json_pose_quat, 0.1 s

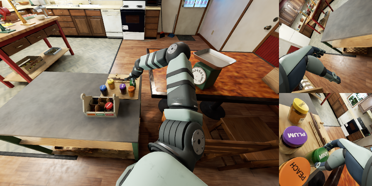R 539 -492 96, -1 1 -100, 87 -50 -1, 47, tips 13 9 105, 20 68 106, 5 69 105, -8 34 55. L 471 350 283, 0 0 -100, -100 0 0, 81, tips 13 10 103, 18 -89 104, 3 -89 105, -11 -90 102. Base. Head -50 48. Camera 105 -61 641, 43 -51 -74, -77 -64 0
{"right": {"position": [0.539, -0.492, 0.096], "rotation": [0.005, -0.865, -0.502, 0.002], "gripper": 0.047, "thumb": [0.013, 0.009, 0.105], "index": [0.020, 0.068, 0.106], "middle": [0.005, 0.069, 0.105], "ring": [-0.008, 0.034, 0.055]}, "left": {"position": [0.471, 0.350, 0.283], "rotation": [0.000, 0.707, -0.707, -0.001], "gripper": 0.081, "thumb": [0.013, 0.010, 0.103], "index": [0.018, -0.089, 0.104], "middle": [0.003, -0.089, 0.105], "ring": [-0.011, -0.090, 0.102]}, "base": [0.000, 0.000, 0.000], "head": [-0.872, 0.837]}

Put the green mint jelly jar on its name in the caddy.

{"right": {"gripper": 0.029, "thumb": [0.015, 0.034, 0.101], "index": [0.019, 0.059, 0.105], "middle": [0.005, 0.056, 0.103], "ring": [-0.008, 0.034, 0.053]}}
